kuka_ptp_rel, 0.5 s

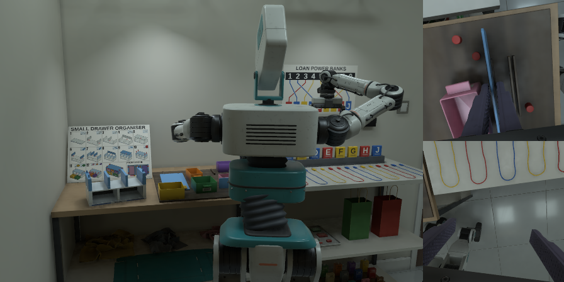R joints 128 57 -105 101 -66 103 -136, 420 -300 1138, 0 0 -100, 0 -100 0, 128. L joints 77 26 -82 104 -101 95 3, 416 72 909, 0 0 -100, -96 -27 0, 13. Torso joints 385. Base. Camera -1283 133 1416, 98 5 -19, 6 -100 1

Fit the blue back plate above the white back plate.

L: PTP_REL {A1 -0.08, A2 0.00, A3 -0.07, A4 -0.06, A5 -0.05, A6 -0.06, A7 -0.08}
L: GRIP(0.0)
